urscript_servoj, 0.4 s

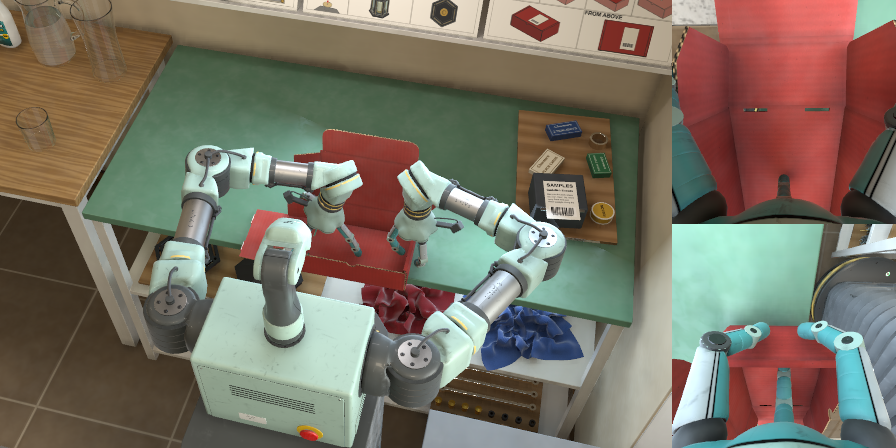R joints 87 35 -89 106 -128 110 64, 478 -151 52, 0 -1 -100, -88 47 0, 37, tips 0 -27 147, 23 13 146, -23 13 147. L joints 88 16 -97 95 -138 124 66, 476 88 29, -3 29 -96, 87 48 12, 142, tips 0 111 126, 95 -54 129, -96 -55 128. Torso joints 265. Base. Camera -618 -270 1553, 59 16 -79, 25 -97 -1
servoj([1.5186, 0.6097, -1.5582, 1.8493, -2.2399, 1.9191, 1.1145]) # right
rq_move(188) # right
set_thumb([0.000, -0.027, 0.147]) # right
set_index([0.023, 0.013, 0.146]) # right
set_middle([-0.023, 0.013, 0.147]) # right
servoj([1.5347, 0.2717, -1.6913, 1.6575, -2.4013, 2.1617, 1.1564]) # left
rq_move(0) # left
set_thumb([0.000, 0.111, 0.126]) # left
set_index([0.095, -0.054, 0.129]) # left
set_middle([-0.096, -0.055, 0.128]) # left
set_torso([0.265])
set_base([0.000, 0.000, 0.0000])

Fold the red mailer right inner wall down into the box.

servoj([1.5911, 0.5560, -1.5371, 1.8302, -2.1970, 1.9826, 1.1172]) # right
rq_move(176) # right
set_thumb([0.000, -0.030, 0.147]) # right
set_index([0.026, 0.015, 0.147]) # right
set_middle([-0.026, 0.015, 0.147]) # right
servoj([1.5293, 0.2586, -1.7117, 1.6389, -2.4006, 2.1662, 1.1452]) # left
set_thumb([0.000, 0.115, 0.121]) # left
set_index([0.094, -0.054, 0.129]) # left
set_middle([-0.092, -0.054, 0.132]) # left
set_base([0.000, 0.000, 0.0001])
